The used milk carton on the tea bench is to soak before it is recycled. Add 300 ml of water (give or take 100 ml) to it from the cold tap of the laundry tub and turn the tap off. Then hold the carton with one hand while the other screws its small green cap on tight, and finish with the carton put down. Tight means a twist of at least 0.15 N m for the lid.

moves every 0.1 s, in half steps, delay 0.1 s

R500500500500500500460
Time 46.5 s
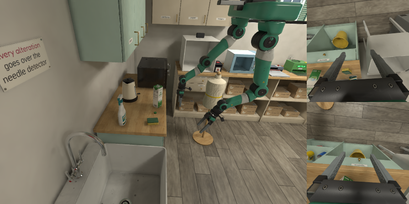C530 R571697577500600500494500400080e615592579 L596696485452588503494500400080e676607480

R496502502500500504500 L499498492497498503500
R491506504500500511500 L495494478493496510500
R488508508500500520500 L491490460487494519500
R484506509500500529500 L490484448483494530500
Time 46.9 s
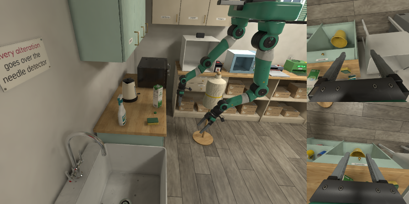C530 R570697577496600500494500400045e616594579 L595695483450586500495498400080e676607480

R490498511500500533500 L490478449481496537500
R499488512499500536500 L493472459481502541500
R512476512500500535500 L493468485486510541500
R525468511500500535500 L493466510491518539500
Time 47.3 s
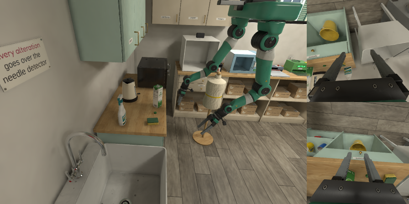C530 R569696579477597499494498400040e631603580 L594692475432573491498486401080e680605482

R538456511501500532500 L495466533499522536500
R550446513501500532500 L494466551504528533500e511498510
R562438511502500530500 L495468566510532528500e502498514
R570434510502500528500 L496472579512536523500e497500517
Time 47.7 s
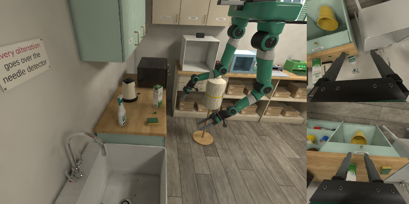C530 R575688581459591500494498400040e654609581 L592686481418557500488484402080e683604483

R575432510502500523500 L495474586517538519500
R577432509502500519500 L496474588516540517500
R578432509503500516500 L493474587517540514500
R578432507502500514500 L494474584518540511500
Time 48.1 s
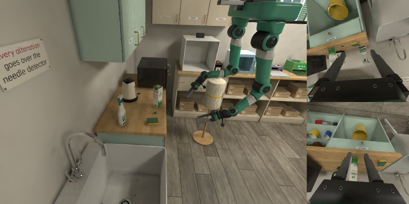C530 R589676583447585501495498400040e677608581 L592681495414546524468490406080e682605486

R578432507503502512500 L492474580518540510500
R579432504502502510500 L495474577519542507500
R570440504503500507500 L496476563516538506500
R555454501502500505500 L497482547511530504500
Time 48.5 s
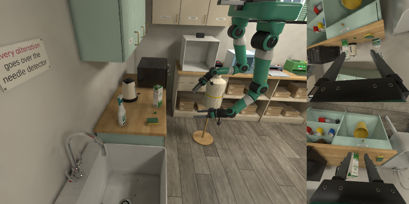C530 R602664584442581503494499400040e696602580 L591676509421537549447497415080e678606486

R534472502 L497488528505520502500
R516486502 L498494514503510501500
hold
hold
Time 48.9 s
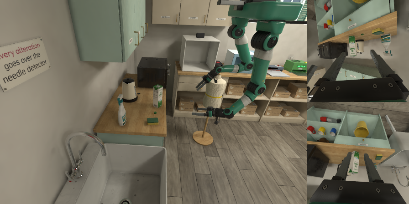C530 R608659584440580504494500400040e704597579 L591674514427535559438500422080e674607486

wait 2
B504495500
B511488500
B520478500
B528470500
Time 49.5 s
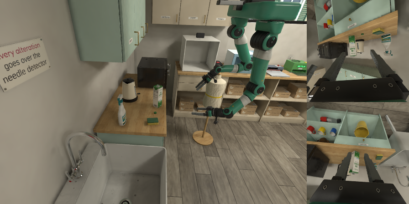C530 R607659586440580504494500400040e703597581 L589674516427534559438500422080e673607488

B535463500
B540457501
B544452501
R500500500 B547449501
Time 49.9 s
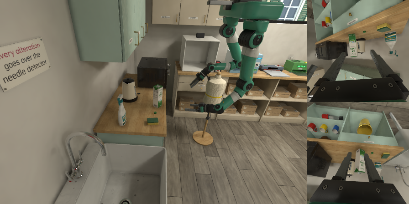C530 R595659601440580504494500400040e691597595 L577674530427534559438500422080e661607503

B549447500
B549447500
B548448500
B545451501
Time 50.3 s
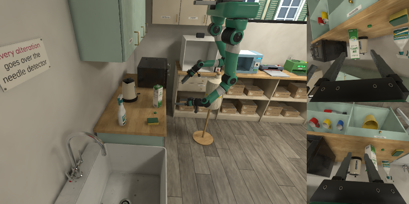C530 R576659623440580504494500400040e673597618 L559674552426534558438500422080e643607525

B542456501
B536461500
B530468500
B523475500
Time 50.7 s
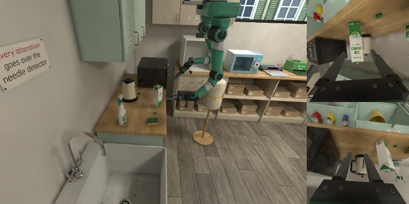C530 R560659642440580504494500400040e657597637 L543674572426534558438500422080e627607544

B515484500
hold
hold
hold
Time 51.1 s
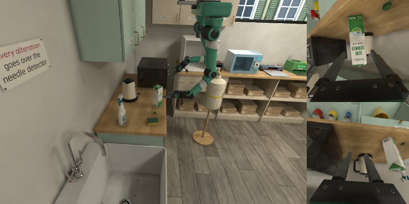C530 R554659650440580504494500400040e650597645 L536674580426534558438500422080e620607552

hold
hold
L485502511
L469504523
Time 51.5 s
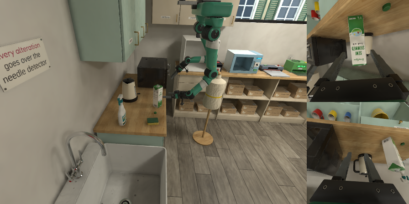C530 R554659649440580504494500400040e651597645 L537674579426534558438500422080e621607551

L447508539500502500500
L434508549
L431508557
L434506558
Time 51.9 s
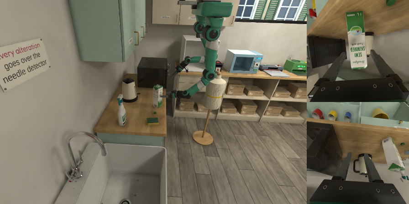C530 R554659649440580504494500400040e651597645 L529676584427534559437500422080e614608547

L437506555
L438504552
L447502544
L460502533
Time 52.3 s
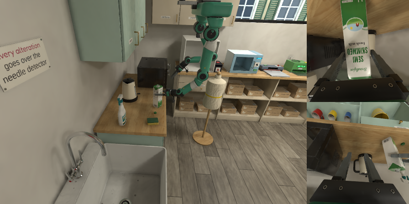C530 R554659650440580504494500400040e651597645 L518677594427534559437500422080e601609547

L480502518
hold
hold
hold
